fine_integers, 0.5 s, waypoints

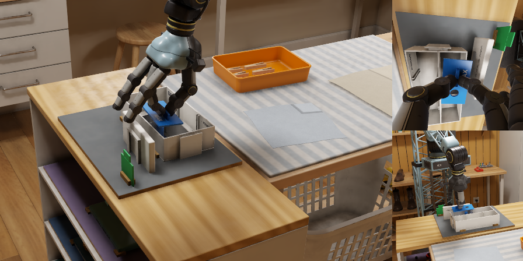R 735 -211 120, -15 9 -98, -95 25 17, 0, tips 0 -13 175, 30 99 175, 0 9 177, -30 99 175. Camera -104 -1151 755, 62 62 -48, 72 -70 2
73535,-21098,11967,18631,-24278,-2497,0,0,-1341,17486,3034,9929,17497,0,886,17718,-3034,9925,17500

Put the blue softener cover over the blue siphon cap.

73826,-21666,11167,18624,-24287,-2387,0,0,1176,16161,3034,10370,17202,0,-2914,15289,-3034,10366,17206
